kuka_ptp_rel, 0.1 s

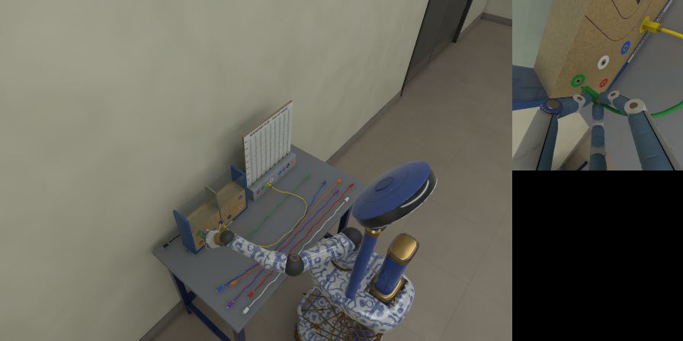R joints -78 78 -83 70 -112 -45 13, 648 403 156, 68 0 -73, -73 0 -68, 10, tips 0 -19 147, 14 3 147, -5 3 146. Torso joints 569. Base. Camera -269 986 1768, 47 -50 -72, -75 -66 -3

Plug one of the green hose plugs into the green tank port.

PTP_REL {A1 1.98, A2 0.58, A3 -0.79, A4 -3.87, A5 -1.33, A6 -3.40, A7 4.17}
GRIP(7.2)
